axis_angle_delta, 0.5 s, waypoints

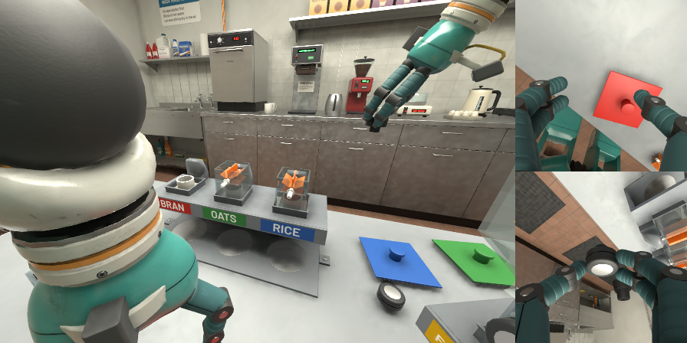R 579 -243 301, 37 31 -88, -64 77 0, 31, tips 0 -24 145, 12 24 146, -12 23 146. L 288 88 110, 1 0 -100, 43 -90 0, 73, tips 0 46 145, 12 -45 147, -12 -45 147. Base. Head 0 23. Camera 201 -1 341, 92 0 -39, 0 -100 0

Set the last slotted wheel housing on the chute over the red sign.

right position: 0.0 0.1 0.0; rotation: -0.99 0.16 -0.05 0.1; gripper: 1.6; thumb: 0.0 0.7 -0.2; index: 0.0 -0.6 -0.2; middle: 0.0 -0.7 -0.2
left position: 0.0 0.1 0.0; rotation: -0.99 0.11 -0.02 0.1; gripper: 7.4; thumb: 0.0 0.0 0.0; index: 0.0 0.0 0.0; middle: 0.0 0.0 0.0
base: 0.2 4.7 -3.7
